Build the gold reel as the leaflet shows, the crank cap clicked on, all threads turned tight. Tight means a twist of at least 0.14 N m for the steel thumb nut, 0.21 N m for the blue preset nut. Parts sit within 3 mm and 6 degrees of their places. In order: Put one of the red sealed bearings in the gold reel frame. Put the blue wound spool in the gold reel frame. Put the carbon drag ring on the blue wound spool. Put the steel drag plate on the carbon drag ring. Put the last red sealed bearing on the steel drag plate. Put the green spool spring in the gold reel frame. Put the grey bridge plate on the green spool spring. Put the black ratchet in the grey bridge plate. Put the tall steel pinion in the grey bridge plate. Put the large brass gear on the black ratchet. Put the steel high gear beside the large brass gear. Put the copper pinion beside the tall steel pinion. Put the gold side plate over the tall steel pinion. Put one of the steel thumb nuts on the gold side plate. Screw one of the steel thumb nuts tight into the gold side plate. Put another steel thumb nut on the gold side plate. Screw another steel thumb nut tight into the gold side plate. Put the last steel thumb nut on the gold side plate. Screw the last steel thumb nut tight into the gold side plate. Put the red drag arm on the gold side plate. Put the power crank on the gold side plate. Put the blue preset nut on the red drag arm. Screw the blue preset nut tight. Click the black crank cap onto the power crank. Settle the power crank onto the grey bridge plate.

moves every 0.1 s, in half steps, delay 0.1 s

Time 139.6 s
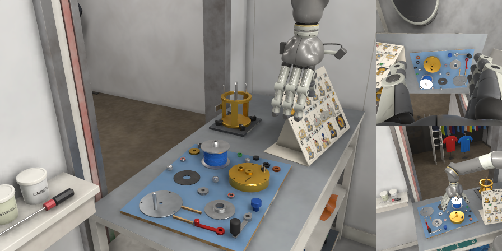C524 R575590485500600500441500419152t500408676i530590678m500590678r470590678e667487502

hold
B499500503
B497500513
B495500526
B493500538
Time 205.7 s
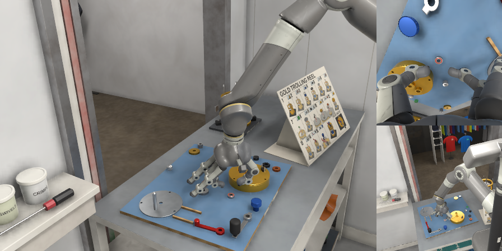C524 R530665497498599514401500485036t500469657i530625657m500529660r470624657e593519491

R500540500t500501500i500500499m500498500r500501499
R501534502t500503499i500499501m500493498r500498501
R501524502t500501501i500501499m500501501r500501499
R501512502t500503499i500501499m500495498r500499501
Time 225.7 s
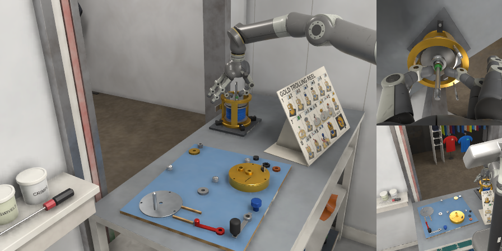C524 R551642642498599510402500479022t500476658i530616664m500521660r470617663e614557560

R500482500r500506495
R502460499
R502434499
R501412490500504500500
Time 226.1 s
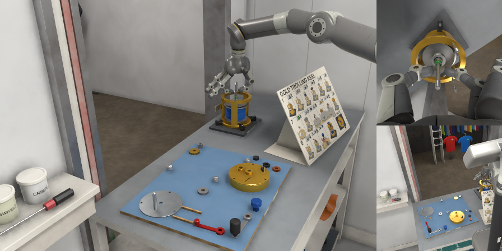C524 R551636642497599510402500479022t500476658i530624657m500521660r470624657e615555559

R496398474499510498500
R491414450497520499500i500500499
R485454423495532499500
R482484406493542500500i500502498e503424459
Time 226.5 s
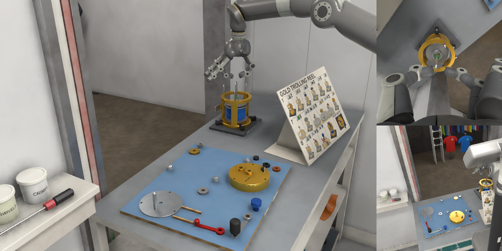C524 R550617635498600510400499490022t500476658i530623659m500521660r470624657e615542555

R478502397493548500500e504430456
R477512386493550500500
R476516382494550501500
R476516384492550502500
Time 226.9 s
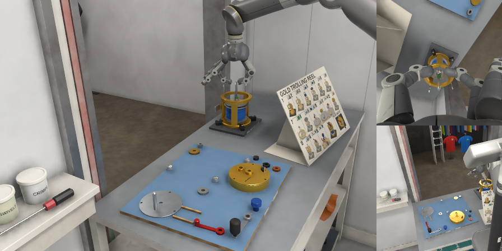C524 R546618611501600505404500527022t500476658i530623659m500521660r470624657e616526545

R477516386492552502500
R475518387493552504500
R469518386493552504500
R468518387493554504500
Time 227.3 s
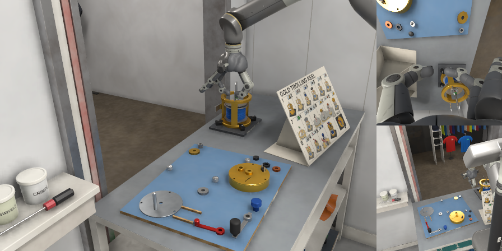C524 R540622585499600500422499562022t500476658i530623658m500521660r470624657e615515533

R463520390496554505500
R456520391496552505500
R450522392495552508500
R448526396497552507500
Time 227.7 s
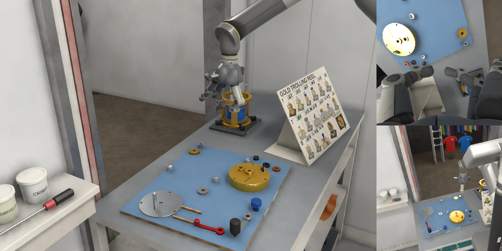C524 R532627560495600498453500588022t500476658i530623658m500521660r470624657e611510521

R444526401497552506500
R439526401498552508500
R436526403500552507500
R431528406500552507500
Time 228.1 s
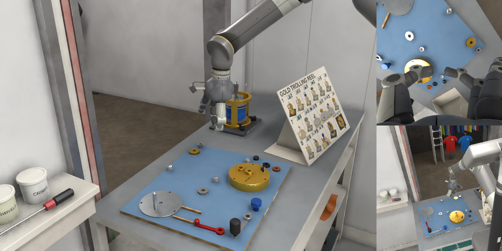C524 R519633538490599499492500600022t500476658i530623658m500521660r470624657e605511509

R425530409500552507500
R423530413501552506500
R420530415502550508500
R420530415504550507500
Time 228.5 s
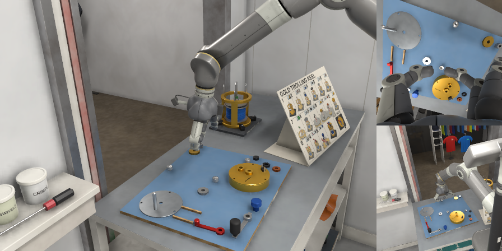C524 R503639518486599505531500595022t500476658i530623658m500521660r470624657e595518493

R419530418504550507500
R419530418504548507500
R422530423504546507500
R425528428506544506500
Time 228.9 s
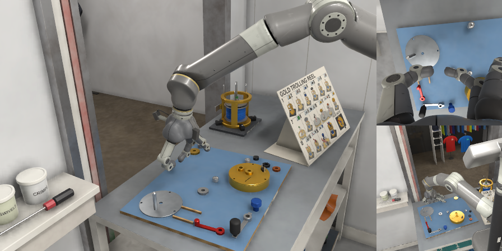C524 R485646499485598513564500577022t500476658i530623658m500521660r470624657e584533476

R438524439505538504500
R449520449503530505500
R458518460503524505500
R472520477502514503500
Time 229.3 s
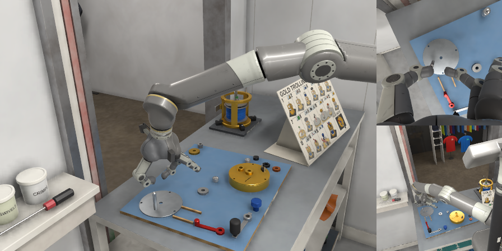C524 R473651486487597520583499556022t500476658i530623658m500521660r470624657e577555467

R486522488499506503500
hold
hold
R498498501
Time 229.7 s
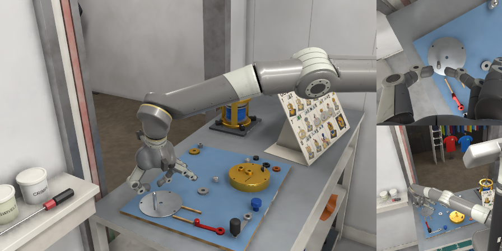C524 R470654484487597521585500552022t500476658i530623658m500521660r470624657e575566467

R500500500500500500500
hold
R500502500
R500512500
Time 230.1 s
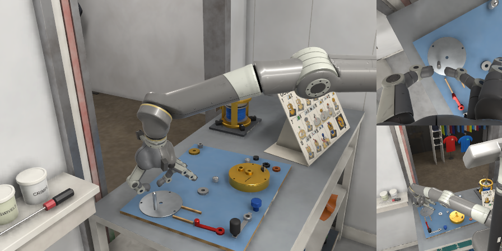C524 R470654484487597521585500552022t500476658i530623658m500521660r470624657e575565467

R499524503500502500500
R499534503
R501538502500502500500
R500532500
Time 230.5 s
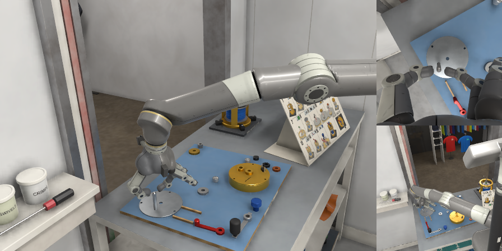C524 R470660484488597521586500551022t500476658i530623658m500521660r470624657e575569468

R500522500
hold
R502502499
hold
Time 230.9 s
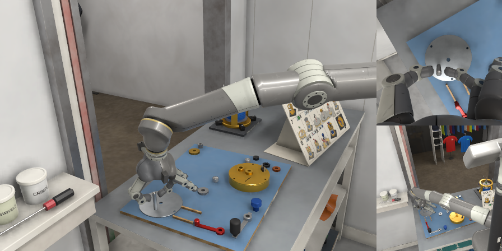C524 R470664484488597521586500551022t500476658i530623658m500521660r470624657e574573469

R500500500
hold
hold
Rt500505500i500501499m500495500
hold
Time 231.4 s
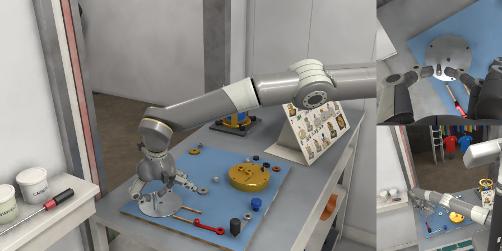C524 R470664484488597521586500551022t500476658i530623658m500521660r470624657e574573469

Rt500505500m500495500
Rt500504500i500502498m500495500
Rt500503500m500495500
Rt500504500m500495500
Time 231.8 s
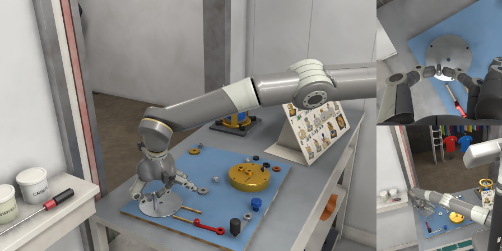C524 R470664484488597521586500551011t500481658i530622659m500516660r470624657e574573469

Rt500501498m500496497r500499500
Rt500505496i500499500m500490493r500495504
Rt500509493i500496504m500483489r500493506
Rt500510494i500493506m500483490r500492506
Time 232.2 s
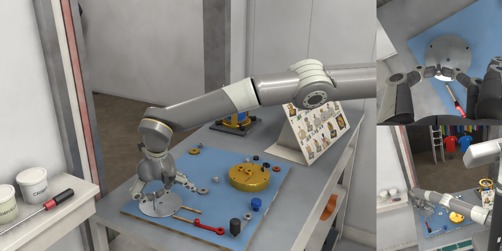C524 R470665484488597521586500551007t500482657i530619662m500513659r470621659e574573469

R500496500t500511494i500493505m500483490r500492506
R500490500i500493505r500492506
R500484500t500510495i500494504r500492505
R500476500i500493504r500492505
